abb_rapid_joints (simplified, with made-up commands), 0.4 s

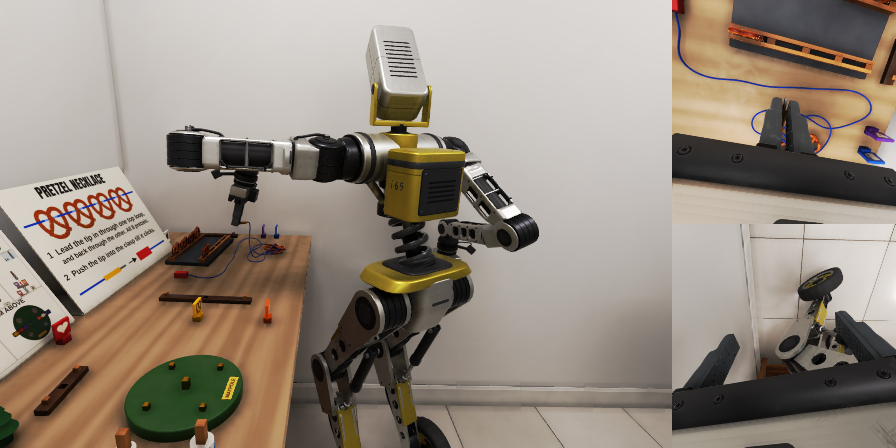R joints -57 0 19 135 15 -80 94, 80 -302 661, 0 -2 -100, -96 30 0, 110. L joints 103 75 -108 127 75 -87 -73, 370 335 896, 15 19 -97, 82 -58 2, 7. Torso joints 362. Base. Camera -709 678 1208, 80 -53 -27, -54 -84 4
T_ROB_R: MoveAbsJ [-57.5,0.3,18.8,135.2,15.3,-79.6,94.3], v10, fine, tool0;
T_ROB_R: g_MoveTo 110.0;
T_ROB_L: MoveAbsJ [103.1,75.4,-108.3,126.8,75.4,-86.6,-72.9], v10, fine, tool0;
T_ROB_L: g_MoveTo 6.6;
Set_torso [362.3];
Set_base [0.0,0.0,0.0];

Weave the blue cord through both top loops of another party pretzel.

T_ROB_L: MoveAbsJ [95.2,74.3,-111.9,110.9,70.7,-74.9,-84.4], v300, fine, tool0;
T_ROB_L: g_MoveTo 0.0;
Set_base [0.1,0.0,0.0];
